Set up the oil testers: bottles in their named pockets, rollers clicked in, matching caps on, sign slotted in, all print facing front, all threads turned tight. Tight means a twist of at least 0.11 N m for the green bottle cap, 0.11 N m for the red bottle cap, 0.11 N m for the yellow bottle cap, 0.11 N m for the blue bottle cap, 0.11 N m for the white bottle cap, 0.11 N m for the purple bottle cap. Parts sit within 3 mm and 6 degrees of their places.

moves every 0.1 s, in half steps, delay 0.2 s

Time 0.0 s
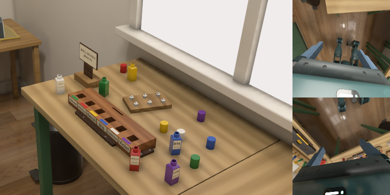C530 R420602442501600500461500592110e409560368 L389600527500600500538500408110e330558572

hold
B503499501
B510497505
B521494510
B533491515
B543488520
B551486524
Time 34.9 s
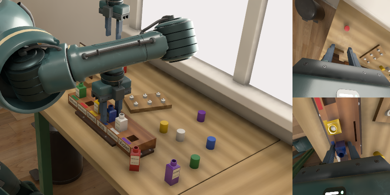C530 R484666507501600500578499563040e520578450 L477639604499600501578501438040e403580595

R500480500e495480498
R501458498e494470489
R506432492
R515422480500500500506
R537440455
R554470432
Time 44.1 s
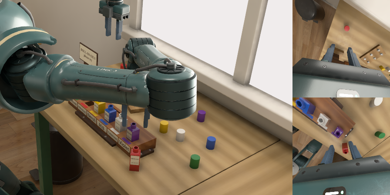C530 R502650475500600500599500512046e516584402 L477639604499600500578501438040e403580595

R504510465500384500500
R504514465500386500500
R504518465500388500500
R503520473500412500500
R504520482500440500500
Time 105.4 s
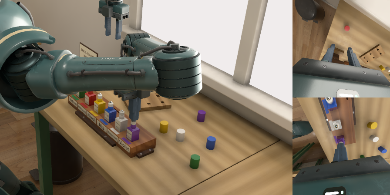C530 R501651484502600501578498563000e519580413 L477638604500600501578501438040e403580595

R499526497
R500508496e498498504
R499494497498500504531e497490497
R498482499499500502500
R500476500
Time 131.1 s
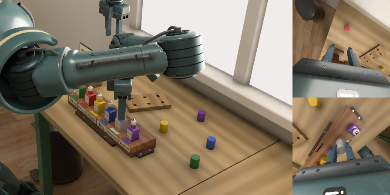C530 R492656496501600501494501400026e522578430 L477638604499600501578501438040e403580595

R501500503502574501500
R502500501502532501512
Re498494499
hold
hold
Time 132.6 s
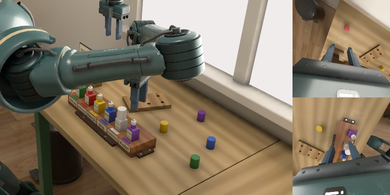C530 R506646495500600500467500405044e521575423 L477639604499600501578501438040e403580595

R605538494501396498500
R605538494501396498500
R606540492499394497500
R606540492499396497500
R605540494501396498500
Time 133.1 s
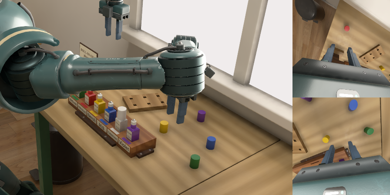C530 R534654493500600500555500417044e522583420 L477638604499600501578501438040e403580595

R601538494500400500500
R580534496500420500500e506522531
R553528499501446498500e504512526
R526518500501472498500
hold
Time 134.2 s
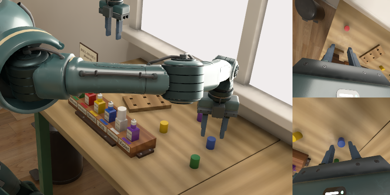C530 R560665492501600500599499490044e524591428 L477638604499600501578501438040e403580595

R500538500
R499524502
hold
hold
R500500500500500500460
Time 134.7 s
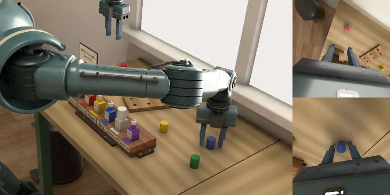C530 R560674492501600500599499490044e524595430 L477639604499600501578501438040e403580595

R500500500500500500460
R500500500500500500460
hold
hold
hold
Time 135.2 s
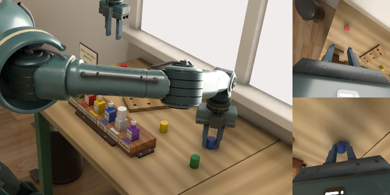C530 R560674492501600500599499490026e524595430 L477639604499600501578501438040e403580595

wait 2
R493482501502490501500
R481466505503474499500
R455456509501440498500
R429460513500408500500
R414460517499390502500
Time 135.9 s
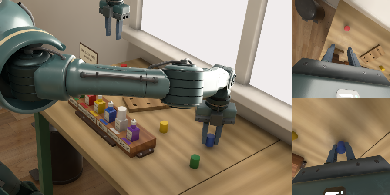C530 R558671492501600501600499498025e524593428 L477639604499600501578501438040e403580595

R414460517499388502500e497478488
R414462517497386501500e497474497
R414462517500386500500
R414462517500388500500
R414460517499386502500
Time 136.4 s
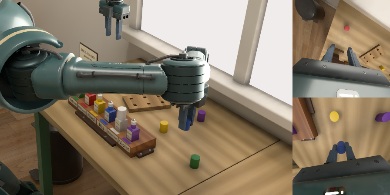C530 R538660496501600501562499579025e523588424 L477638604499600501578501438040e403580595

R414460517497386501500
R414462517500386500500e498478519
R414462517500386500500
R414462517500386500500
R414468517497386501500
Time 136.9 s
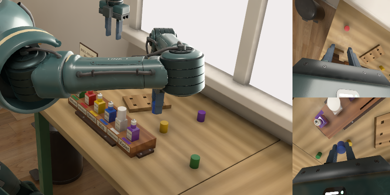C530 R515650500501600501465500594025e523584426 L477639604499600501578501438040e403580595

R416476518497386501500e499482541
R417492516499390502500
R418504517502394501500
R438516512502416501500
R459518508499444502500
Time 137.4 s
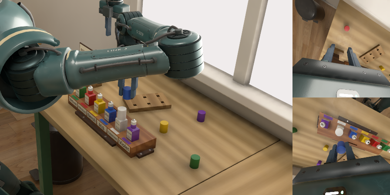C530 R493643505501600500402501520025e522579435 L477638604499600501578501438040e403580595

R481514505499474502500
R492506503500492500500
hold
hold
hold
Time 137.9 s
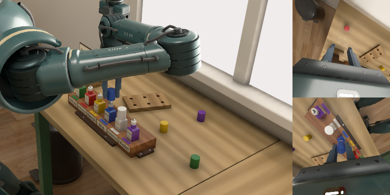C530 R483647507500600501403500475025e522582442 L477639604499600501578501438040e403580595

R501506503502500501500
R500516504
R501524503
R502526501
R500526500
R500524500500508500500e500504504
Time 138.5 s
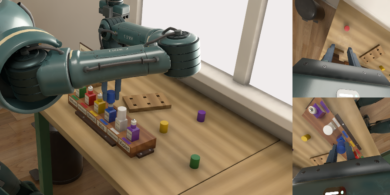C530 R483650507500600501403500475025e523584443 L477639604499600501578501438040e403580595

R500514500500548500500e498496505
R500504500500592500500
R500504500499616502500
R500504500499620502500
R500504500501622503500e501500498
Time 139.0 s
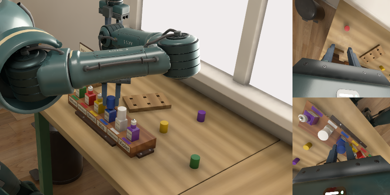C530 R483654507501600501400500508025e523584444 L477639604499600501578501438040e403580595

R498504499501624503500
R497504501501622503500e500496500
R497504501499622502500
R497504501500622504500
R497504501501624503500e501498498
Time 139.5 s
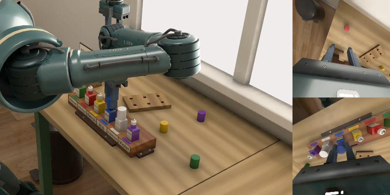C530 R483654507501600501459499591025e523584444 L477638604499600501578501438040e403580595

R497504501501624503500
R497504501501622503500e498494499
R499504502503624503500
R499504502503624503500
R499504502503622503500e499494497
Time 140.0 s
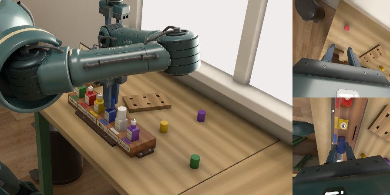C530 R483654507501600500561499579025e522582444 L477639604499600501578501438040e403580595

R498504504501624503500
R498504504502622501500
R498504504502622501500
R499504502504622502500
R501504503504622502500e499494497
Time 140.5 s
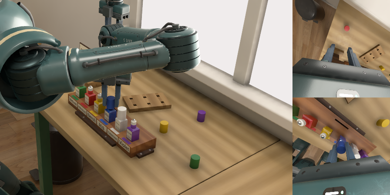C530 R483654507501600500599499483025e522581445 L477638604500600501578501438040e403580595

R501504503502622501500
R501504503501624503500
R501504503502624501500e498494499
R501504503502622501500
R501504503500622500500
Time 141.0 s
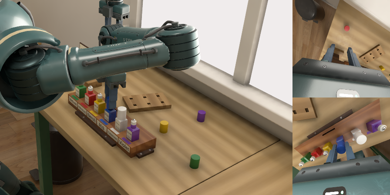C530 R483654507500600501531501405025e522580445 L477638604500600501578501438040e403580595

R501504503500614500510
R502504501502574501508
R500504500502530501500
hold
R500500500500492500500
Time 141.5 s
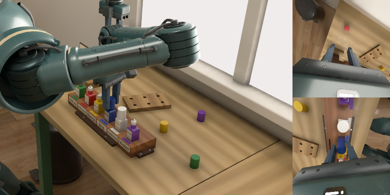C530 R483655507500600501440501420033e521579445 L477639604499600500578501438040e403580595

R500498500500454500500e500496500
R500498500501414498500
R500500500501390498500
R500502500501386498500
R502500501501386498500e500502500
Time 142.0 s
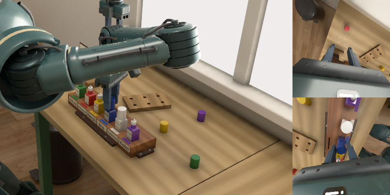C530 R483655507500600502465501406033e522579445 L477638604500600501578501438040e403580595

R500498500501384498500
R500498500501384498500
R500500500501386498500
R500502500500386500500e500504500
R500500500500386500500
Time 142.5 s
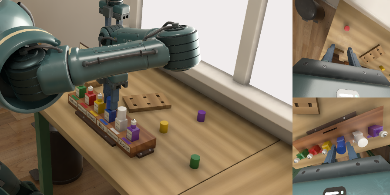C530 R483655507500600501562501421033e522581444 L477639604499600501578501438040e403580595

R500498500501386498500
R500500500501384498500
R500500500501384498500e499500502
R500500500501384498500
R500500500500384500500
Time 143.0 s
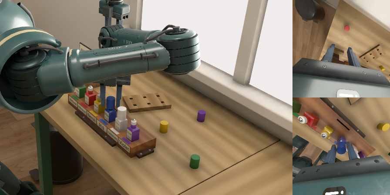C530 R483655507500600501599500511033e522582444 L477638604499600501578501438040e403580595

R500500500500384500500
R500500500500386500500e500500500
R500500500501386498500
R500500500501384498500
R500500500500384500500
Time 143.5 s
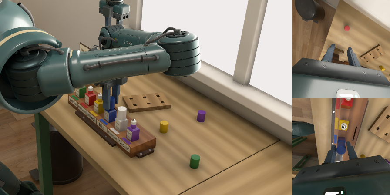C530 R483655507500600501542499591033e522583444 L477638604499600501578501438040e403580595

R500500500500386500500
R500500500501386498500e500498500
R500500500501386498500
R500500500501392498467
R500500500500430500500
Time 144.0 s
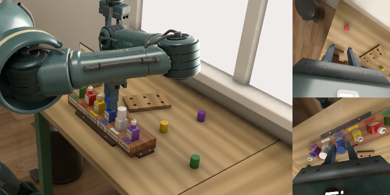C530 R483655507500600501445499583033e523584444 L477638604499600501578501438040e403580595

R500500500500472500500
R500500500
hold
hold
R500500500500546500500
R500500500499590502500e500496500
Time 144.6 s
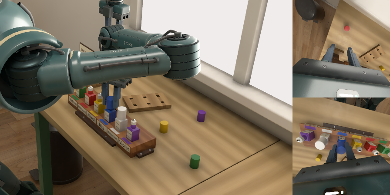C530 R483655507500600501411500545025e523585444 L477639604499600501578501438040e403580595

R500500500499612502500
R499500502499614502500
R499500502499614502500e500496500
R499500502502616501500
R500500500502616501500e500494496
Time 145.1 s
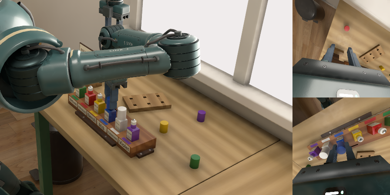C530 R483655507500600501462499592025e523584444 L477638604499600501578501438040e403580595

R499500502501616503500
R499500502501616503500e498494499
R499500502501614503500
R499500502502614501500
R499500502501614503500e498492499
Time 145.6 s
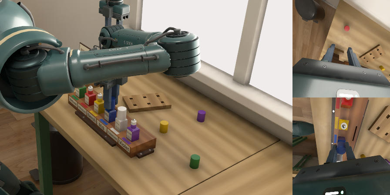C530 R483655507500600501559499580025e522583444 L477639604499600501578501438040e403580595

R499500502501616503500
R499500502501614503500
R499500502502614501500
R499500502502616501500
R499500502500614500500e499492502
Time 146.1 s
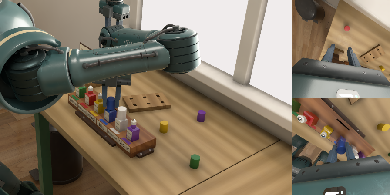C530 R483655507500600501600500492025e522582444 L477639604499600501578501438040e403580595

R499500502501616503500
R499500502501614503500
R499500502501614503500e498494499
R499500502500616500500
R499500502500616500500
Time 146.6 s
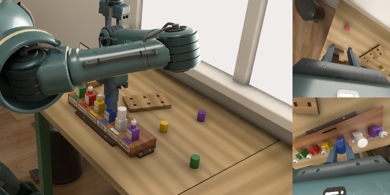C530 R483655507500600501545501411025e522581444 L477638604499600501578501438040e403580595

R499500502500614500500
R502500501501606503510e498492499
R502500501501570503508
hold
R498502499500504500500
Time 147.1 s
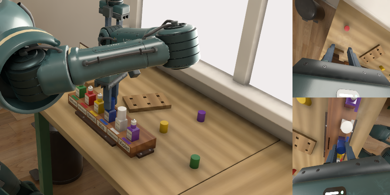C530 R483655507500600501449501414030e521579445 L477638604499600501578501438040e403580595

R498500499500492500500
R498500499501454498500
R500500500501414498500
R500500500501390498500
R502500501501386498500
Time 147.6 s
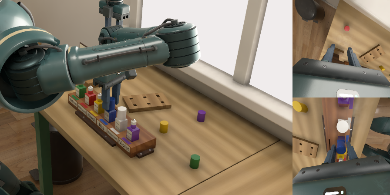C530 R483655507500600502449501414033e521579445 L477639604499600501578501438040e403580595

R500500500501384498500e500502500
R500500500501386498500
R500500500501386498500
R500500500500386500500
R501500498500386500500e501504498
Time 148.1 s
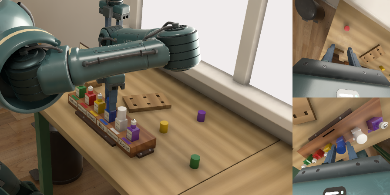C530 R483655507500600502545501410033e522580445 L477639604499600501578501438040e403580595

R500500500501386498500
R500500500501386498500
R500500500501386498500e500502500
R502500501501384498500
R500500500501384498500
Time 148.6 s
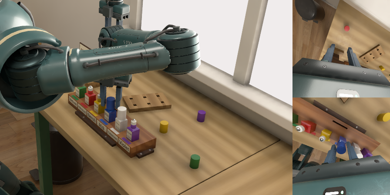C530 R483655507500600501600500491033e522582444 L477638604499600501578501438040e403580595

R500500500500386500500
R500500500500384500500e501502498
R500500500501386498500
R500500500501384498500
R500500500501386498500e500502500
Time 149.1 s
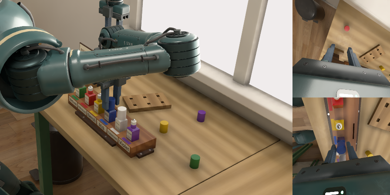C530 R483655507500600501560499580033e522583444 L477639604499600501578501438040e403580595

R500500500500386500500
R500500500500386500500
R500500500501386498500
R500500500501384498500e499498502
R500502500501392498467
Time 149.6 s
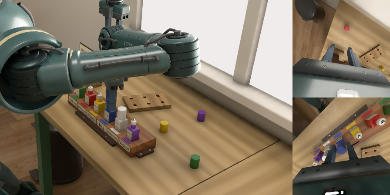C530 R483655507500600501463499593033e523584444 L477639604499600501578501438040e403580595

R500500500500430500500
R500500500500472500500
hold
R500500500500508500500
R500500500500546500500
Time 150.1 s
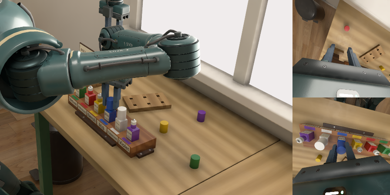C530 R483655507500600501411499545025e523585444 L477638604499600501578501438040e403580595

R500500500499588502500
R500500500499610502500e500496500
R500500500499614502500
R499500502500614500500
R499500502499614502500e500496500
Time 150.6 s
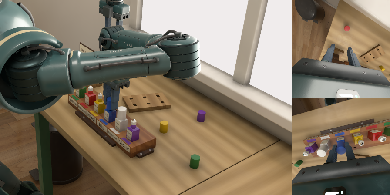C530 R483655507500600501444499583025e523585444 L477638604499600501578501438040e403580595

R499500502501614503500
R499500502501614503500
R497500501502614501500e497492501
R499500502502616501500
R499500502501614503500
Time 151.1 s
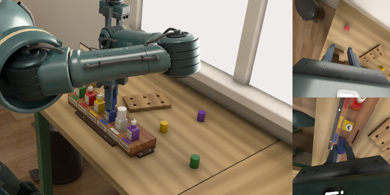C530 R483655507500600501541499591025e523584444 L477638604499600501578501438040e403580595

R499500502501614503500
R499500502501614503500e497492501
R499500502502616501500
R499500502502614501500
R499500502502614501500
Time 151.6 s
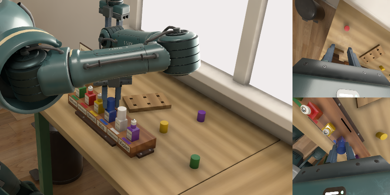C530 R483655507500600501599500512025e522582445 L477638604499600501578501438040e403580595

R499500502501616503500
R499500502501614503500e498494499
R499500502502614501500
R499500502500616500500
R499500502500616500500
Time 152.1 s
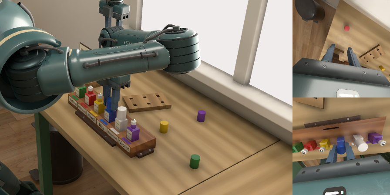C530 R483656507500600501562501422025e522581445 L477639604499600501578501438040e403580595

R501500503501614503500e497492501
R501500503501614503500
R500500500500606500510
R500500500500570500508
R500500500500528500500
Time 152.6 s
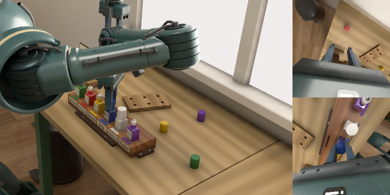C530 R483656507500600501466501406025e522580445 L477638604499600501578501438040e403580595

hold
hold
hold
R499498502501454498500
R499498502503408499500
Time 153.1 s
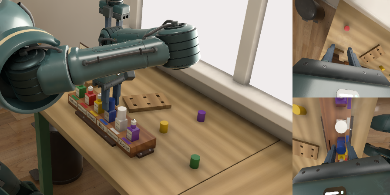C530 R483656507500600501438501421033e522579445 L477639604499600501578501438040e403580595

R499498502501386498500e500500500
R500500500501386498500
R500500500501384498500
R500500500500384500500
R500500500500384500500
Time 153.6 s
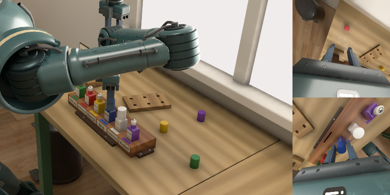C530 R483655507500600502515502401033e522580445 L477639604499600501578501438040e403580595

R500500500501384498500e499500502
R502500501501384498500
R500500500501386498500
R500500500501384498500
R500500500501384498500e500500500
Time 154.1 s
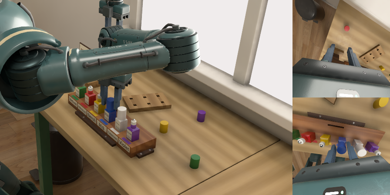C530 R483655508500600501593500462033e522582445 L477638604499600501578501438040e403580595

R500500500500384500500
R500500500500384500500
R500500500500384500500
R501500498501384498500e501502498
R500500500501384498500
